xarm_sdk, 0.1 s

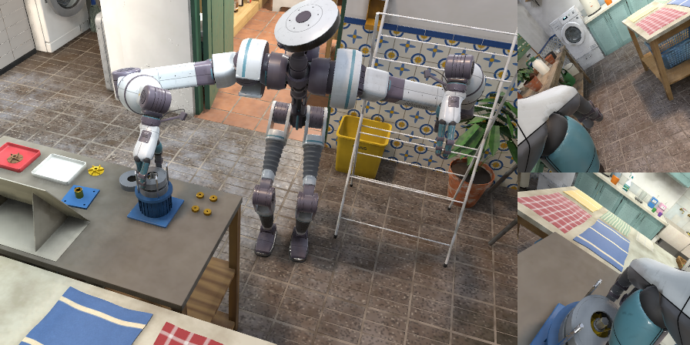R 704 -419 161, 0 0 -100, 99 -16 0, 61, tips 21 2 153, 21 111 155, 9 56 79. L 416 527 258, 0 0 -100, -100 0 0, 119, tips 21 14 152, 30 -130 154, 6 -130 154. Base. Camera 1956 128 1253, -77 -11 -63, -17 98 4
right.set_servo_cartesian([703.5, -419.2, 161.0, -179.8, 0.1, 81.0])
right.set_gripper_position(437)
right.move_thumb(21.5, 2.0, 153.4)
right.move_index(21.1, 111.3, 154.6)
right.move_middle(8.8, 55.7, 78.8)
left.set_servo_cartesian([415.9, 526.9, 258.4, -180.0, 0.0, -90.0])
left.set_gripper_position(850)
left.move_thumb(21.4, 13.5, 151.9)
left.move_index(29.9, -129.6, 153.6)
left.move_middle(5.8, -130.1, 154.5)
base.move(0.0, 0.0, 0.0)

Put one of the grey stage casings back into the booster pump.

right.set_servo_cartesian([703.6, -419.2, 151.0, -180.0, -0.1, 81.2])
right.set_gripper_position(326)
right.move_thumb(21.4, 16.7, 154.3)
right.move_index(22.2, 96.9, 154.9)
right.move_middle(8.8, 55.7, 78.7)
left.set_servo_cartesian([415.8, 527.3, 258.3, -180.0, 0.0, -90.0])
base.move(0.1, 0.0, 0.0)
